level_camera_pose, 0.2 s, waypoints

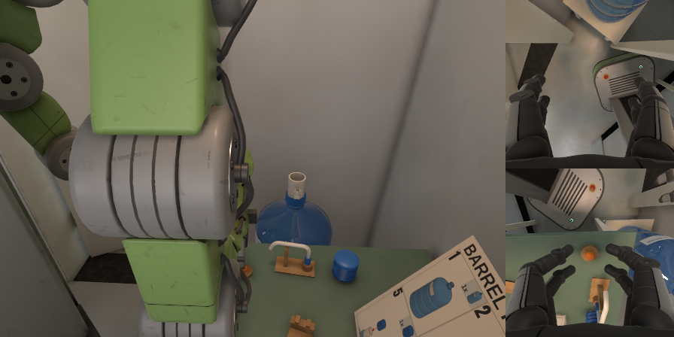R -49 563 501, 0 100 0, 7 0 100, 47, tips 19 -31 146, 18 32 146, -18 32 146, -18 -32 146. L -179 660 725, 0 100 0, 47 0 -88, 126, tips 18 74 147, 18 -74 147, -18 -74 147, -18 74 147. Base. Camera 636, -1 54 84, 100 1 0
R488641375500600500507500600047t500500500i500500500m500500500r500500500 L455665431500600500547500412126t500500500i500500500m500500500r500500500 B500500500

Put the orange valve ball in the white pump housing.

R488646375500600500507500600036t500502500i500496500m500496500r500504500 L455665432500600500548500412126
